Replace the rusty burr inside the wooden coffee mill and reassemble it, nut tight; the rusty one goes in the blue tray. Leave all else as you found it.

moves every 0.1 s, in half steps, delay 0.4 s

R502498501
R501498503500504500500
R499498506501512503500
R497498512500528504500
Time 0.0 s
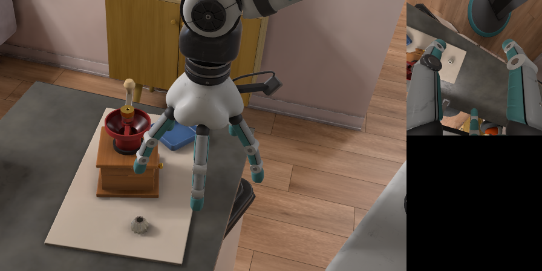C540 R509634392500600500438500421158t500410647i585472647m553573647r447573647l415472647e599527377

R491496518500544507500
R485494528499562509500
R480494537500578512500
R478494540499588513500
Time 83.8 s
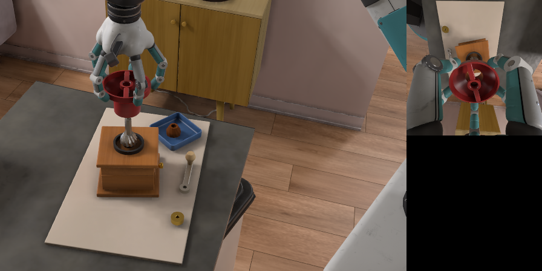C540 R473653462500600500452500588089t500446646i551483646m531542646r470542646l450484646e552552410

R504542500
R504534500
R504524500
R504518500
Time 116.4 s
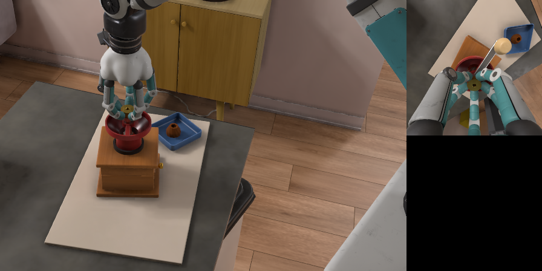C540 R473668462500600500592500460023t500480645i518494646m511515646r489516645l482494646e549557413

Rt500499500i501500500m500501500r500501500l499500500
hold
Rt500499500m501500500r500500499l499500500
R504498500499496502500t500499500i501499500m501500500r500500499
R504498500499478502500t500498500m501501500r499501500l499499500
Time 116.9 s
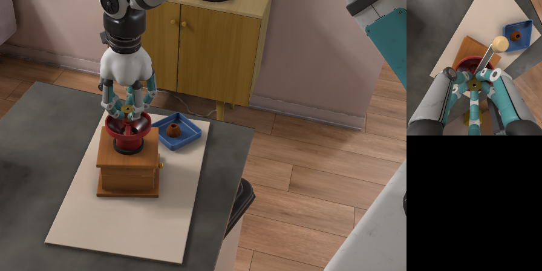C540 R473667463500600500592500461024t500480646i519494646m512516646r488517646l481494646e549557413

R503496499500454500500t500499500r499501500
R503496499500426500500
R503498499500404500500i501500500l499500500
R503498502500394500500m500501500
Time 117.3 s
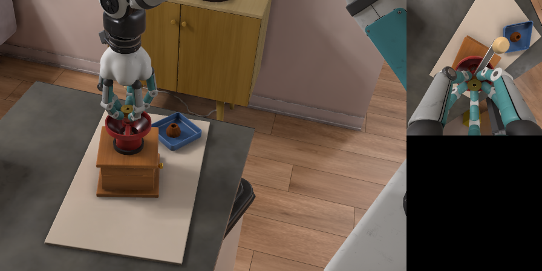C540 R473667462500600500593500464027t500478646i520493646m513517646r488518645l480494646e549557413

R503498502500394500500t500499500m501501500l499500500
R504498500500394500500i502500500l498499500
R504498500500392500500t500498501m501501500r499501501
R503498499500392500500
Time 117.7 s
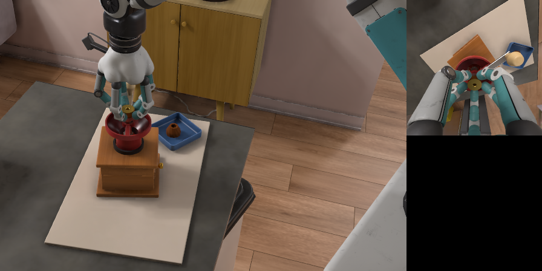C540 R473667462500600500598500521029t500478646i521493646m513518646r487519646l479493646e549557413

R503498499500394500500
R503498499500394500500m500501500
R503498502500394500500
R503498502500392500500
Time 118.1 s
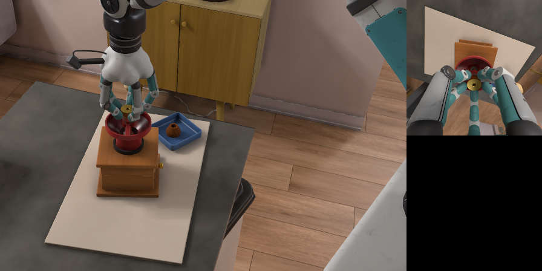C540 R473667463500600500554500584031t500476646i523493646m514519646r486519646l477492646e549556412

R503498499500392500500
R503498499500394500500
R503498499500394500500
R504498500500394500500
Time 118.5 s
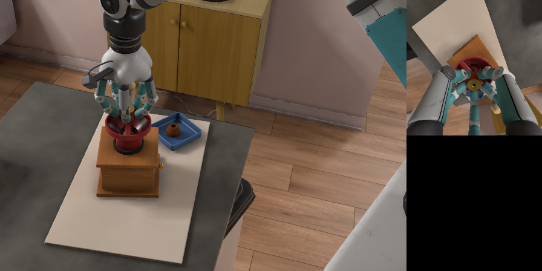C540 R473667463500600501470499595033t500475647i523493646m514520647r486519647l477492646e549556412

R504498500500392500500
R503498502500392500500
R502498501500394500500
R503498499500394500500
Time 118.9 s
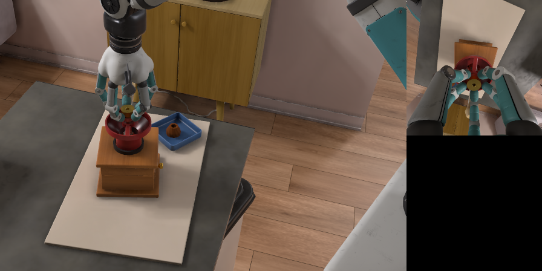C540 R473667462500600500411499546033t500475647i523493646m514520647r486519647l477492646e549556412

R503498499501394498500
R504498500501394498500
R504498500500392500500
R504498500500392500500
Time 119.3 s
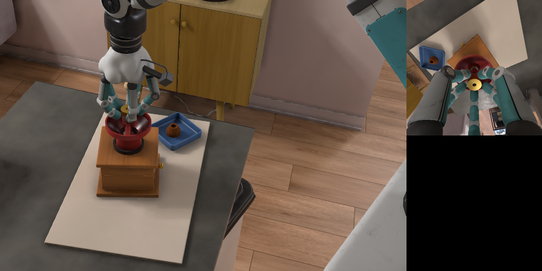C540 R473667463500600500402500479033t500475647i523493646m514520647r486519647l477492646e549556413

R503498499500394500500
R503498499500394500500
R503498499500392500500
R503498502500392500500
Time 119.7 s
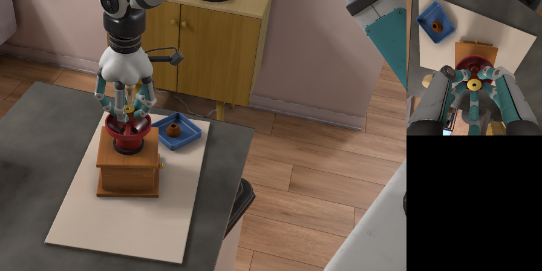C540 R473667463500600500446500416033t500475647i523493646m514520647r486519647l477492646e549556413

R503498502500396500500
R504498500500414500500
R503498499500436500500
R503498499500464500500
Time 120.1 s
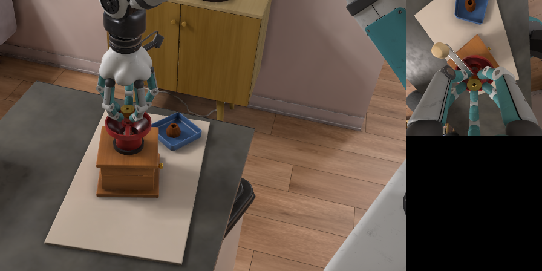C540 R473667462500600500531500405033t500475647i523493646m514520647r486519647l477492646e549557413

R503498499499486502500
hold
hold
R503498502500502500500t500502500i499500500m499499500r501499500l501500500
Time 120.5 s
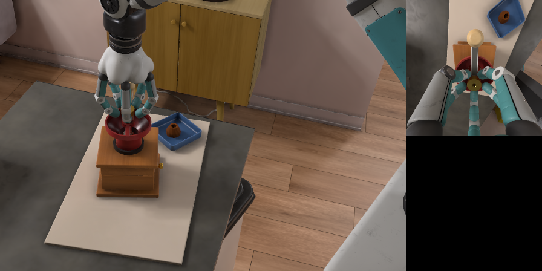C540 R473667463500600500572500430033t500475647i523493646m514520647r486519647l477492646e549557413

R503498502500504500500t500505500i496501500m497496500r503496500l504501500
Rt500505500
Rt500505500i496501500m497496500r503496500l504502500
Rt500504500i495501500m497496500r500499500l504502500
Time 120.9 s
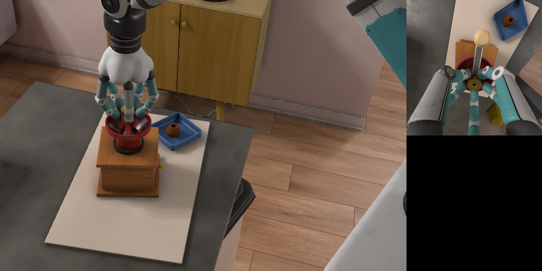C540 R473667462500600500573500431033t500475647i523493646m514520647r486519647l477492646e549557413

R503498499500504500500t500501499i499500500m499499499r501498499l502501500
R503500499500524500500t500504498i495502498m497495497r504494497l504501498
R503500499500548500500t500507496i491503495m494491494r507490494l509503495
R503500499500576500500t500510495i488504493m492489493r508488493l511503494
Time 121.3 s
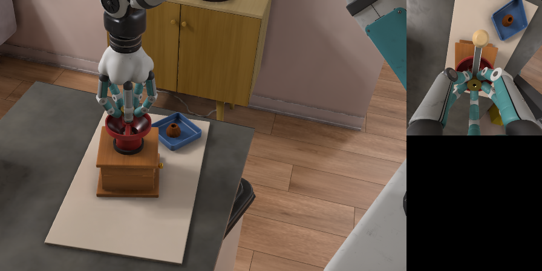C540 R473667463500600500571500430025t500480647i520494647m512517647r488517647l480493647e549557413

R504502500500596500500
R504502500500604500500i489505494
R503502499500606500500
R503502499500606500500
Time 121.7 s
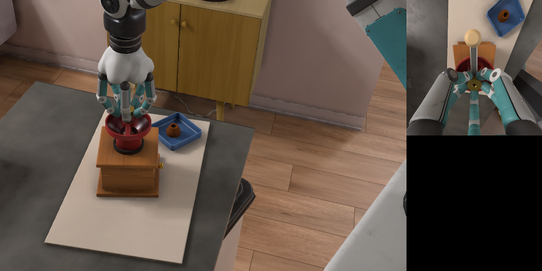C540 R473668463500600500552500415023t500481647i519493647m512516646r489516647l482494646e549557413

R503502499500608500500
R504502500500608500500
R504502500500606500500
R504502500500606500500
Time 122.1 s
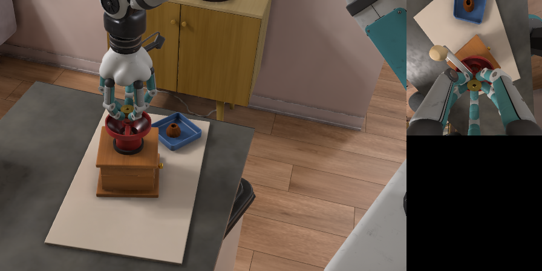C540 R473668463500600500470500405022t500481646i518494646m511516646r489516647l482494646e549557413

R503502499500606500500
R503502499500608500500
R504500500499608502500
R504500500499600502500
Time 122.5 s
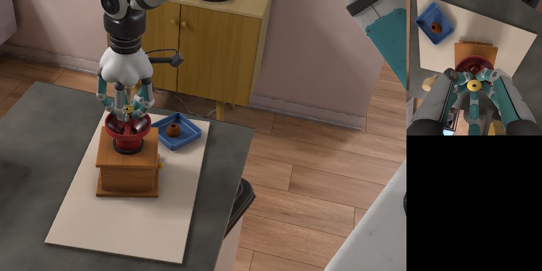C540 R473668462500600500411500454022t500481646i518494646m511516646r489516647l482494646e549557413

R504502500500588500500
R504500500500580500500
R503500499500576500500
R504500500500574500500
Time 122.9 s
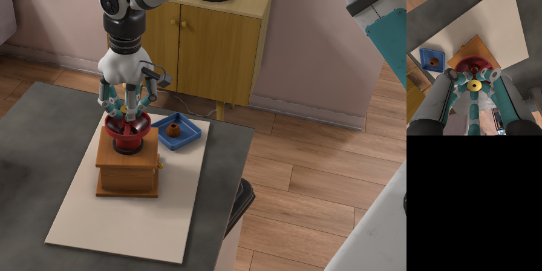C540 R473668462500600500402500521022t500481646i518494646m511516646r489516647l482494646e549557413

R504500500500574500500
R504500500499572502500
R504500500499568502500
R504500500500552500500
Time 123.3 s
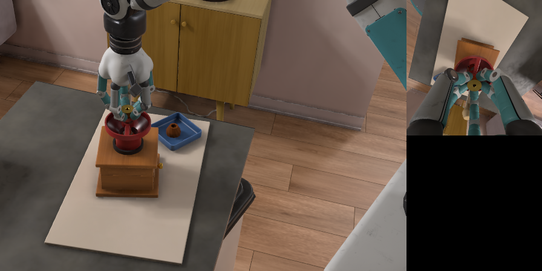C540 R473668462500600501435500576022t500481646i518494646m511516646r489516647l482494646e549557413

R502500501500526500500t500508496m493491495l510504495
R503500499500508500500
R504500500
hold
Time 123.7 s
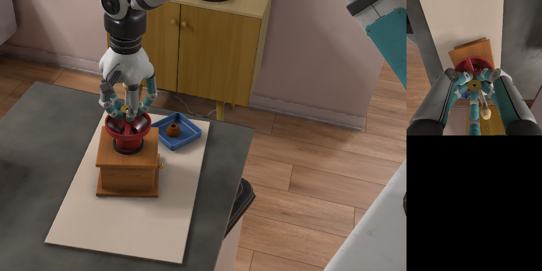C540 R473668462500600500477500597022t500481646i519494646m511516646r489516647l482493646e549557413

R503500502500508500500
R503500502500526500500
R503500502500542500500
R503500502499550502500
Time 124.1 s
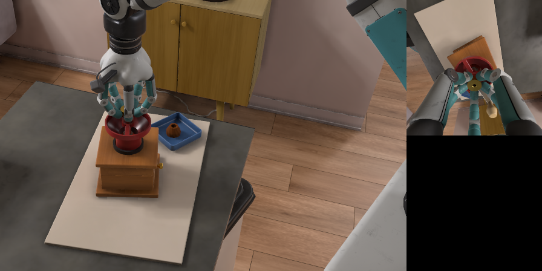C540 R473668462500600500481500598023t500481646i518494646m511516646r488516647l482494646e549557413

R502500501499556502500
R503500499500558500500
R503500499500556500500
R504500500500550500500
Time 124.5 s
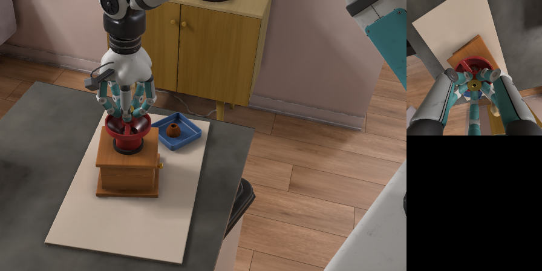C540 R473668463500600500503500600023t500481646i518494646m511516646r488516647l482494646e549557413

R504500500500538500500
R504500500500520500500
hold
hold
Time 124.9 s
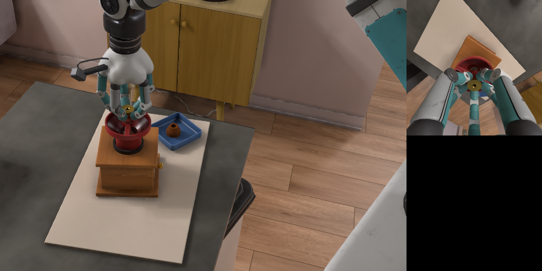C540 R473668463500600500543500590023t500481646i518494646m511516646r488516647l482494646e548557413

R502500501500518500500
R502500501500538500500
R502500501500550500500
R502500501501554503500
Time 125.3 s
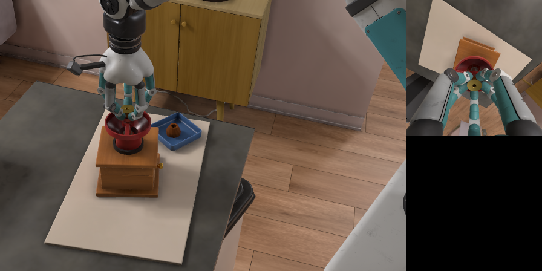C540 R473668463500600500554500584023t500481646i519494646m511516646r489516647l482494646e548557413

R503500502501556503500
R503500502500556500500
R502500501500554500500
R502500501500546500500
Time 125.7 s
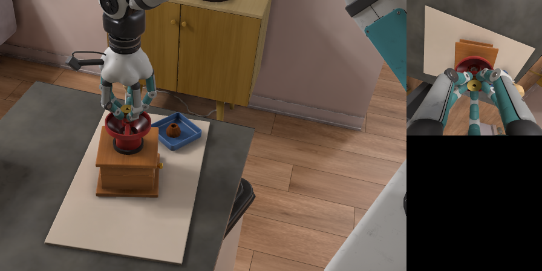C540 R473668463500600500576500565023t500481646i518494646m511516646r489516647l482494646e548557413

R504500500500528500500
hold
Ri490506494m491492494r505488494l510502494
hold
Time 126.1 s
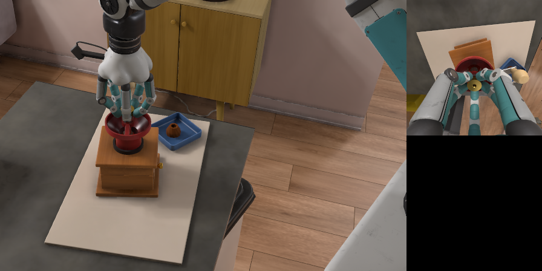C540 R473668463500600500595500531023t500481646i518494646m512516646r489517647l482495646e548557413

R502500501499504502500
R503500502499522502500
R503500502500544500500
R503500502500558500500
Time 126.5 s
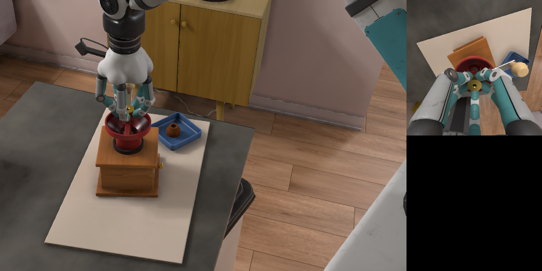C540 R473668463500600500597500523023t500481646i519493646m512515646r490517647l482495646e548557413

R503500502502562501500i490507494m490493494r504487494l511501495
R503500502502562501500
R504500500500554500500i491509494m488494494l511498495
R503500499500534500500
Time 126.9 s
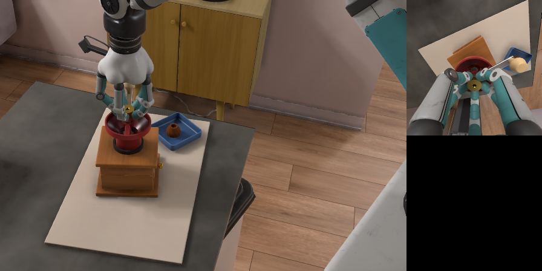C540 R473668463500600500600500502023t500481646i518494646m512515646r489517647l482495645e548557413

Rm487496495l512495495
Ri492510495m486496495r502486494l513495495
hold
Rt500506497i494505496m492495496r503490495l510496496
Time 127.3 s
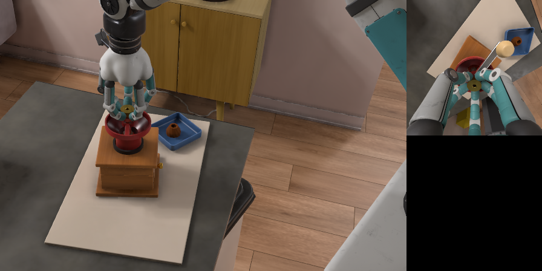C540 R473668463500600500593500463022t500481646i517493645m514514646r490517647l481497645e548557413

R503500499499502502500t500502499i498502499m496499499r501496499l503499499
R503500499499504502500t500499500i500499500m500501500r500501500l499500500
R503496499i501500500m500501500
Rt500499500m500502500r499500500l499499500
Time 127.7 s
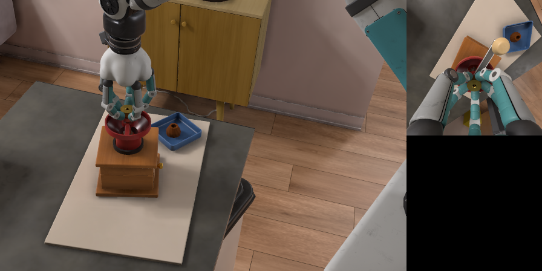C540 R473668463500600501592500460023t500481646i517493646m514513646r490517646l481497645e548557413

R503496499i501501500r499500500
Rt500497500i503500500m501503500r497502500l497499500
Rt500493499i508499499m502507499r494505499l494497500
Rt500490500i512498500m504511500r493507500l490495501
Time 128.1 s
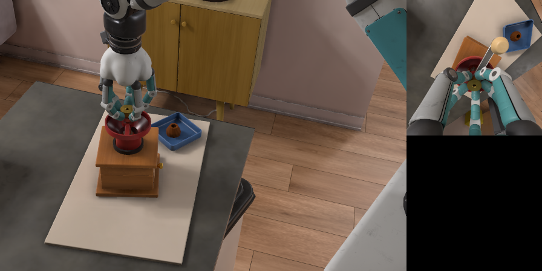C540 R473668463500600500591500459026t500479647i519491646m516515647r490519647l479497646e549557413

Rt500488500i513497501m505511500r492508500l488494501
Rt500488500i513497501m506511500r492509500l488494500
Rt500488500i512497501m506510500r492509500l488494500
R503492502t500491500m505508500r494508500l491496500
R503480502r496505500l495498500
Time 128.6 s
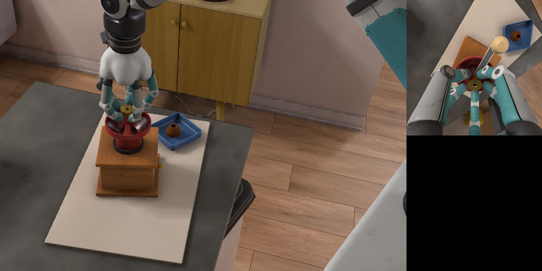C540 R473668463500600500591500459044t500470647i529490646m519524646r483525647l471492646e549557413

R504462500502500501500l498499500
R509440496502498504500
R515424491508494510500
R526420485513490520500
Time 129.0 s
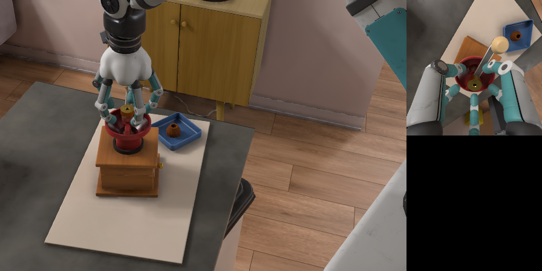C540 R473667463500600500591500459066t500458647i539487647m524533646r476533647l460487646e549556412

R533424480518486525500
R539430479521484527500
R538436476522484525500
R541440476522486525500
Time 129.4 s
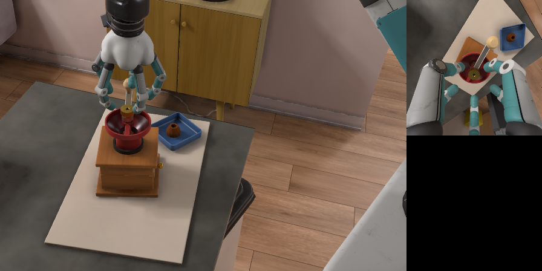C540 R475654462494600504592507462070t500457647i541487647m525535646r475535647l459487646e558546406

R542444474521488523500
R545448473517490518500
R538462476512492512500
R526482485506496506500
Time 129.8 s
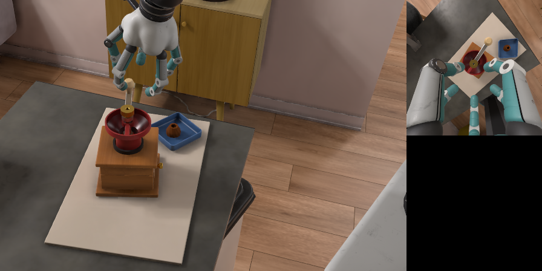C540 R482638457471594519592533477070t500457647i541487647m525535646r475535647l459487646e576533394

R513496494
R506500499
hold
hold
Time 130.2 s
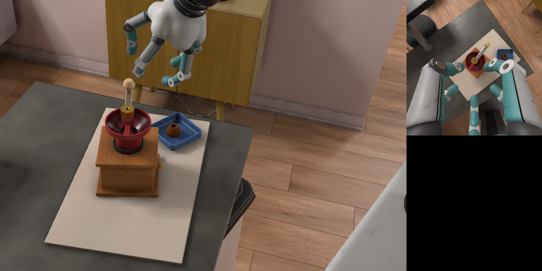C540 R490630452461588526589544486070t500457647i541487647m525535646r475535647l459487646e589529386

hold
hold
hold
hold
